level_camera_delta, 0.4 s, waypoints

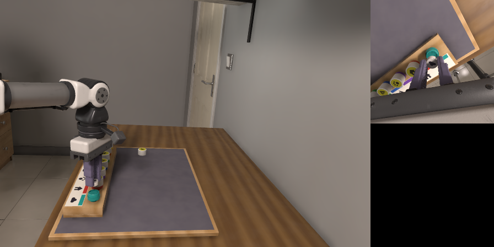R -207 358 651, 1 100 0, -27 1 -96, 21. Base. Camera 459, 2 28 96, 100 -9 0

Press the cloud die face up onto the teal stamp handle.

R500518500500500500480 B500500500
